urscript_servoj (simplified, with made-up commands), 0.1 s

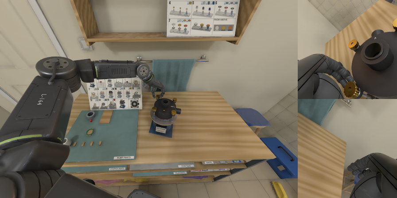R joints 28 104 -4 120 96 -72 30, 419 -384 383, 0 0 -100, 100 0 0, 81, tips 13 -10 103, 18 89 104, 3 90 105, -11 90 102, -24 88 86. L joints 106 39 -112 88 112 -44 -17, 586 117 226, -1 3 -100, -55 84 2, 25, tips 13 -20 104, 20 -58 105, 6 -58 106, -8 -34 54, -18 -33 47. Torso joints 719. Base. Head 18 42. Camera 133 26 616, 71 23 -67, 31 -95 0
right: servoj([0.4831, 1.8154, -0.0626, 2.0906, 1.6747, -1.2540, 0.5151])
right: rq_move(0)
right: set_thumb([0.013, -0.010, 0.103])
right: set_index([0.018, 0.089, 0.104])
right: set_middle([0.003, 0.090, 0.105])
right: set_ring([-0.011, 0.090, 0.102])
right: set_little([-0.024, 0.088, 0.086])
left: servoj([1.8489, 0.6817, -1.9634, 1.5308, 1.9590, -0.7628, -0.2915])
left: rq_move(175)
left: set_thumb([0.013, -0.020, 0.104])
left: set_index([0.020, -0.058, 0.105])
left: set_middle([0.006, -0.058, 0.106])
left: set_ring([-0.008, -0.034, 0.054])
left: set_little([-0.018, -0.033, 0.047])
set_torso([0.719])
set_base([0.000, 0.000, 0.0000])
set_head([0.3131, 0.7314])

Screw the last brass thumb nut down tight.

right: servoj([0.4762, 1.8165, -0.0549, 2.0886, 1.6760, -1.2543, 0.5147])
left: servoj([2.0459, 0.6154, -2.2006, 1.7336, 1.4256, -0.6831, 0.8174])
left: rq_move(177)
left: set_ring([-0.008, -0.034, 0.055])
left: set_little([-0.018, -0.033, 0.048])
set_torso([0.718])
set_base([0.000, 0.000, 0.0002])
